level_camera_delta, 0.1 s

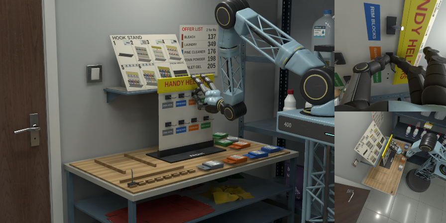R 149 346 2458, -59 -15 79, 8 -99 -13, 0, tips 0 -13 175, 30 95 177, 0 9 178, -30 95 176. Base. Camera 658, 0 17 98, 100 0 0

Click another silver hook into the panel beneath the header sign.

R505500494i500500500 B500500500
